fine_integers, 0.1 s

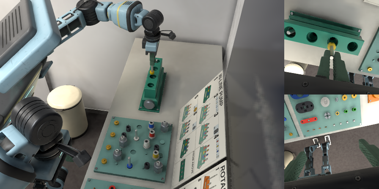R 423 -280 378, 0 0 -100, 0 -100 0, 110. L 540 451 191, 1 -1 -100, 0 -100 1, 9. Base. Camera 675 -589 982, -13 71 -69, 99 17 -1
42275,-28002,37814,31382,-34,27,11000,54047,45055,19086,31330,35,152,862,0,0,0

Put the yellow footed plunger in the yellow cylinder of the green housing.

42278,-28004,37792,31380,-33,17,11000,54459,49183,19047,31373,38,176,0,2,11,0
